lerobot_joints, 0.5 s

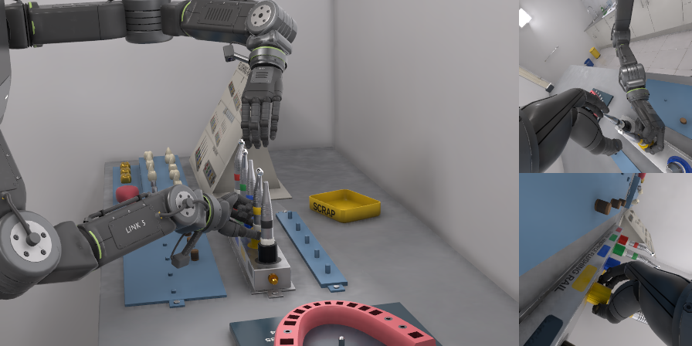R joints 17 33 -47 105 12 -22 -50, 545 -68 57, 91 -2 -40, 3 100 1, 21, tips 13 21 104, 27 56 105, 9 54 104, -8 34 51, -18 33 46. L joints 92 8 -93 60 126 -71 -67, 539 -70 224, 0 0 -100, 37 93 0, 47, tips 13 -9 104, 18 -69 106, 3 -69 105, -11 -69 102, -23 -71 91. Torso joints 809. Base. Camera 329 -1433 514, 15 96 -25, 99 -16 -3
{"right_j1.pos": 17.4, "right_j2.pos": 33.2, "right_j3.pos": -46.6, "right_j4.pos": 104.7, "right_j5.pos": 12.3, "right_j6.pos": -21.9, "right_j7.pos": -50.4, "right_grip.pos": 26, "right_thumb_x.pos": 13.2, "right_thumb_y.pos": 21.3, "right_thumb_z.pos": 104.3, "right_index_x.pos": 27.3, "right_index_y.pos": 55.9, "right_index_z.pos": 104.6, "right_middle_x.pos": 8.8, "right_middle_y.pos": 53.7, "right_middle_z.pos": 104.0, "right_ring_x.pos": -8.2, "right_ring_y.pos": 34.2, "right_ring_z.pos": 50.6, "right_little_x.pos": -17.6, "right_little_y.pos": 33.0, "right_little_z.pos": 45.7, "left_j1.pos": 91.7, "left_j2.pos": 8.2, "left_j3.pos": -93.3, "left_j4.pos": 59.9, "left_j5.pos": 126.3, "left_j6.pos": -71.1, "left_j7.pos": -66.7, "left_grip.pos": 58, "left_thumb_x.pos": 12.5, "left_thumb_y.pos": -9.5, "left_thumb_z.pos": 104.3, "left_index_x.pos": 18.1, "left_index_y.pos": -68.9, "left_index_z.pos": 105.6, "left_middle_x.pos": 3.0, "left_middle_y.pos": -69.3, "left_middle_z.pos": 105.2, "left_ring_x.pos": -10.6, "left_ring_y.pos": -69.5, "left_ring_z.pos": 102.2, "left_little_x.pos": -23.1, "left_little_y.pos": -71.4, "left_little_z.pos": 91.4, "t1.pos": 808.8, "forward.pos": 0.0, "left.pos": 0.0, "turn_left.pos": 0.0}

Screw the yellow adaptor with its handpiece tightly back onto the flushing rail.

{"right_j1.pos": 3.3, "right_j2.pos": 11.3, "right_j3.pos": -31.3, "right_j4.pos": 106.5, "right_j5.pos": -17.6, "right_j6.pos": -36.3, "right_j7.pos": -44.9, "right_grip.pos": 5, "right_thumb_x.pos": 21.0, "right_thumb_y.pos": 63.5, "right_thumb_z.pos": 79.5, "right_index_x.pos": 16.9, "right_index_y.pos": 31.5, "right_index_z.pos": 94.4, "right_middle_x.pos": 4.1, "right_middle_y.pos": 35.4, "right_middle_z.pos": 94.4, "right_ring_x.pos": -8.2, "right_ring_y.pos": 35.1, "right_ring_z.pos": 47.5, "right_little_x.pos": -17.8, "right_little_y.pos": 34.0, "right_little_z.pos": 43.7, "left_j1.pos": 91.7, "left_j2.pos": 8.3, "left_j3.pos": -93.4, "left_j4.pos": 60.2, "left_j5.pos": 126.3, "left_j6.pos": -70.9, "left_j7.pos": -66.5, "left_grip.pos": 59, "left_thumb_x.pos": 12.4, "left_thumb_y.pos": -9.6, "left_thumb_z.pos": 104.4, "left_index_x.pos": 18.1, "left_index_y.pos": -68.8, "left_index_z.pos": 105.7, "left_middle_x.pos": 2.9, "left_middle_y.pos": -69.2, "left_middle_z.pos": 105.4, "left_ring_x.pos": -10.5, "left_ring_y.pos": -69.2, "left_ring_z.pos": 102.1, "left_little_x.pos": -23.5, "left_little_y.pos": -70.7, "left_little_z.pos": 91.7, "t1.pos": 808.8, "forward.pos": -0.1, "left.pos": 0.0, "turn_left.pos": 0.0}
